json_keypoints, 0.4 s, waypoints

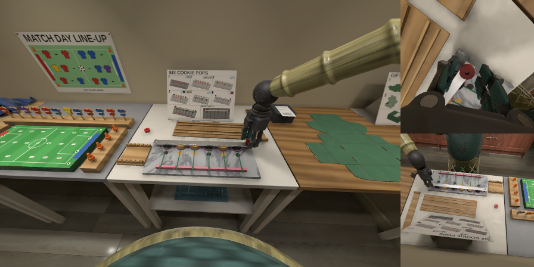R 593 -208 70, 0 0 -100, -95 -31 0, 48. Camera 135 3 502, 75 3 -66, 4 -100 0
{"arm": {"points": [593.2, -208.7, 190.4, 625.8, -197.9, 70.5, 561.1, -218.7, 70.3]}}

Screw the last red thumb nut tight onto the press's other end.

{"arm": {"points": [596.1, -194.2, 199.9, 627.5, -180.9, 80.0, 565.0, -207.7, 79.9]}}
